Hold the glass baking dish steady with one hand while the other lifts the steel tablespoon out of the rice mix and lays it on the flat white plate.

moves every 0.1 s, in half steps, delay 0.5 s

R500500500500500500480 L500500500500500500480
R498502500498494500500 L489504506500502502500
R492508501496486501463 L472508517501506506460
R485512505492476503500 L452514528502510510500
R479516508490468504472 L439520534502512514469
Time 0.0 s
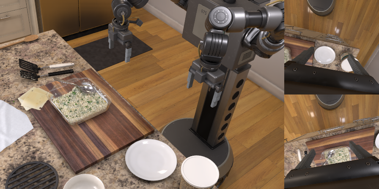C541 R493707550500600500561500421110e513632610 L570693473500600500561500421110e630621492

R477518508488464504500 L428524540503514516500
R477520506487462504480 L420526544503514518474
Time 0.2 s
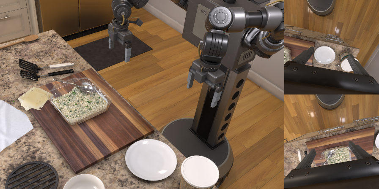C541 R493707550500600500562500422092e513632610 L569693473500600500561500421095e630621492

R478520504487462506500 L418526546503516518500e471522495
R479520506487462506500 L416528546501516520487e469522495
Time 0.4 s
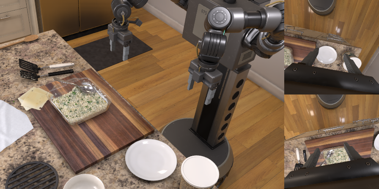C541 R492708550499600498568499426070e511633612 L565694475497600501558503419070e629622492

R477520508487460506500 L416526546501516520500e467522495
R477520508487460506500 L416526546501516520500e465526494
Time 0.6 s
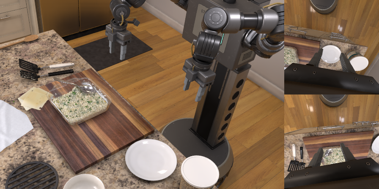C541 R490709550499600495574498433050e510633614 L560696478493600501556505417050e627623491

R477520506487460508500 L416526546501516520500e463528496
R477520506487462510500 L416528546501516520500e461530498
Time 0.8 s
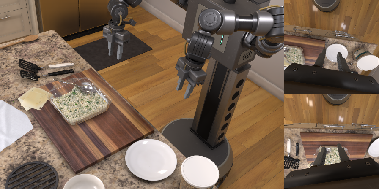C541 R488712551498599489584496445036e505634620 L550699483486599503550510414030e623627490

R477520506487462510500 L416526544501516520500e460532501
R477518506487462510500 L418524546502514522500e460532501
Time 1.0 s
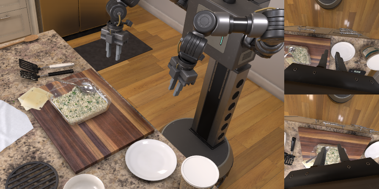C541 R486714551497599485590496457036e502635623 L542702487480598504544513411023e620628490

R477518506487462510500 L418524546502514522500e460532503
R479518506488462512500 L417526548500516522500
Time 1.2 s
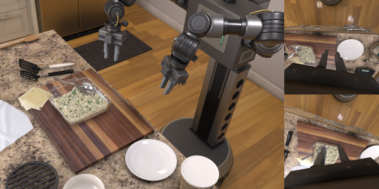C541 R483716552497598480595496470036e500635627 L534704492474597506539516409023e616631489

R479520506488464512500e475524534 L416526546499516520500
R477520506488464514500e475526534 L416526546498514523500
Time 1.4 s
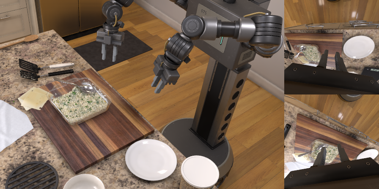C541 R481717552497597476598499482036e498637630 L526707496469595508533518407023e612634490

R477520506488464514500 L418524544498514523500
R477518506488464514500 L418524544498514523500
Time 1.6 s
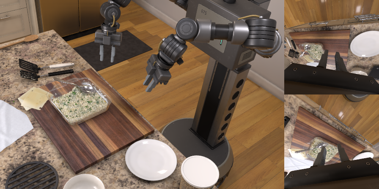C541 R479719553497596471600502495036e496638633 L518710501463592510527521406023e608637490

R479518506486464516500 L420524544497514521500
R479518506487464518500e478530536 L418526544497512521500e451538524
